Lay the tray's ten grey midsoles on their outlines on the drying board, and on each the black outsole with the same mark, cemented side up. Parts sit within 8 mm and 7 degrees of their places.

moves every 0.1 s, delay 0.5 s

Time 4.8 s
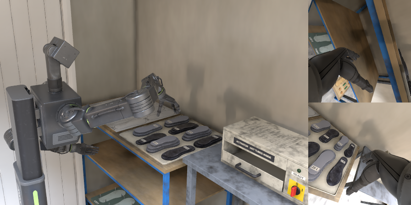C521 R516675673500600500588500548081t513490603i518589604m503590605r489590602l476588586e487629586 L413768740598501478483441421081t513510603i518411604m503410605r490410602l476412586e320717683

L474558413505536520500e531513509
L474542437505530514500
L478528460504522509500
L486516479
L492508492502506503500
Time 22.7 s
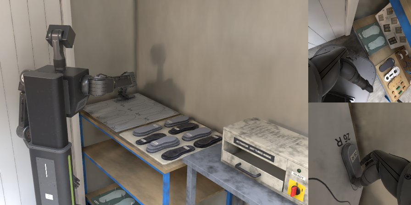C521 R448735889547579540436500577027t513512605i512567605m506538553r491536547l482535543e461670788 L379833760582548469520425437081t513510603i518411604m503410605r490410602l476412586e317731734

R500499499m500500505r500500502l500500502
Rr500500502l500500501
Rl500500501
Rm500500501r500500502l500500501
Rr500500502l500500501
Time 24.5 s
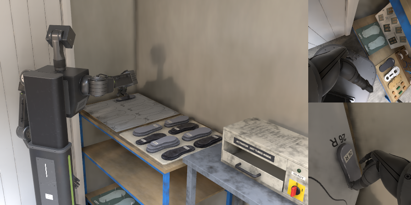C521 R448731889548578540436500577043t513501605i513577606m506537562r491534555l482533550e462667788 L379833760582548469520425437081t513510603i518411604m503410605r490410602l476412586e317731734

R546498444497501504500e547487454
R546499443497501504500
R546500443496502504500
R546500443496502504500
R546500443496502504500
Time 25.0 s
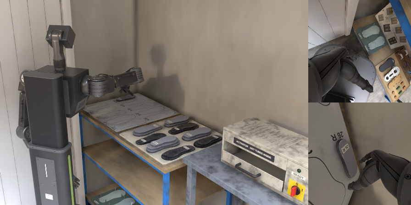C521 R455724881546580538436500577047t513499605i513580606m506537562r491534555l482533550e473661781 L379833760582548469520425437081t513510603i518411604m503410605r490410602l476412586e317731734

R546500443496501504500
R546500443496501504500
R546500443496501504500
R546499443497502504500
R546499444497502504500
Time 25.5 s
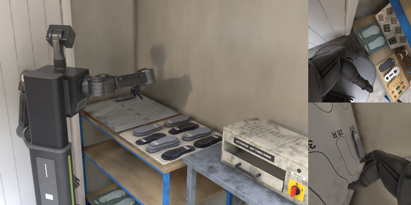C521 R474724859542584534438499578047t513499605i513580606m506537562r491534555l482533550e491657761 L379833760582548469520425437081t513510603i518411604m503410605r490410602l476412586e317731734

R546499444497502504500
R547499444496501504500
R546499444497501504500
R546499443497501504500
R547499443497501504500
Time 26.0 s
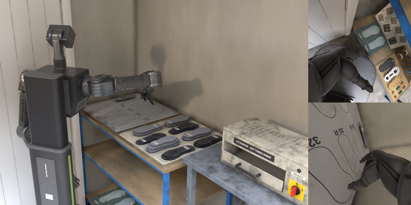C521 R493724836538587530439499579047t513499605i513580606m506537562r491534555l482533550e499654739 L379833760582548469520425437081t513510603i518411604m503410605r490410602l476412586e317731734

R547499444497502504500
R547499444497502503500
R544499447497501503500
R539498452497501503500
R532499460
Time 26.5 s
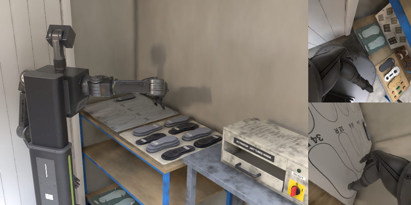C521 R511724814534590526441499581047t513499605i513580606m506537562r491534555l482533550e501658717 L379833760582548469520425437081t513510603i518411604m503410605r490410602l476412586e317731735

R524499470498501502500
R515499481
R508499490
hold
R500499498
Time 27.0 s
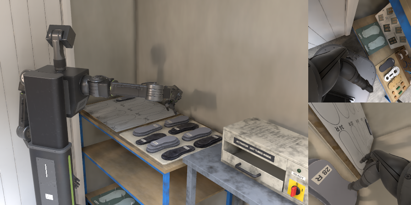C521 R529724792530593522442499582047t513499605i513580606m506537562r491534555l482533550e499659703 L379833760582548469520425437081t513510603i518411604m503410605r490410602l476412586e317731735

hold
hold
hold
hold
hold
